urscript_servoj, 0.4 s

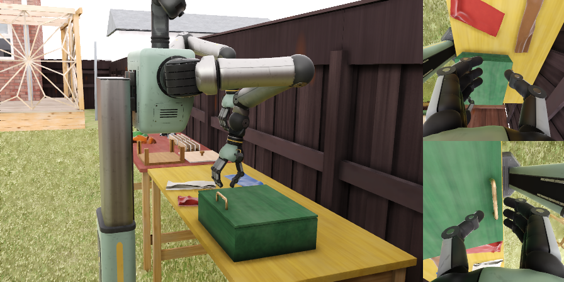R joints 96 16 -114 127 -64 2 19, 287 -51 218, -20 0 -98, -98 2 20, 35, tips 0 -27 145, 23 27 147, 0 26 147, -23 26 147. L joints 129 48 -121 129 -73 17 -13, 432 233 384, 5 0 -100, 100 0 5, 40, tips 0 30 145, 23 -28 147, 0 -28 147, -23 -28 147. Torso joints 912. Base. Camera -256 -1376 634, 34 92 -18, 94 -34 1
servoj([1.6814, 0.2800, -1.9976, 2.2242, -1.1239, 0.0429, 0.3338]) # right
rq_move(184) # right
set_thumb([0.000, -0.027, 0.145]) # right
set_index([0.023, 0.027, 0.147]) # right
set_middle([0.000, 0.026, 0.147]) # right
set_ring([-0.023, 0.026, 0.147]) # right
servoj([2.2569, 0.8357, -2.1120, 2.2521, -1.2794, 0.2890, -0.2237]) # left
rq_move(174) # left
set_thumb([0.000, 0.030, 0.145]) # left
set_index([0.023, -0.028, 0.147]) # left
set_middle([0.000, -0.028, 0.147]) # left
set_ring([-0.023, -0.028, 0.147]) # left
set_torso([0.912])
set_base([0.000, 0.000, 0.0000])

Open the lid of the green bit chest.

servoj([1.6302, 0.2395, -2.0406, 2.2500, -1.1200, -0.1055, 0.3857]) # right
rq_move(186) # right
set_thumb([0.000, -0.027, 0.144]) # right
set_index([0.023, 0.025, 0.146]) # right
set_middle([0.000, 0.025, 0.147]) # right
set_ring([-0.023, 0.025, 0.147]) # right
set_base([0.000, 0.000, -0.0003])
